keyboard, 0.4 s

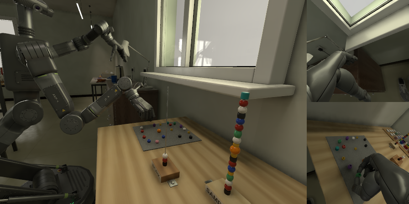R -31 278 677, 8 99 12, 84 0 -54, 3, tips 18 33 106, 19 58 108, 6 44 67, -10 41 60, -22 41 54. L -248 -47 1021, 0 100 0, -74 0 -67, 96, tips 15 12 123, 21 -106 124, 4 -106 125, -13 -107 122, -28 -104 102. Camera 315, 0 25 97, 100 -2 0

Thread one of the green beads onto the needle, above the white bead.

R> d19 r59 s65 q8 x2
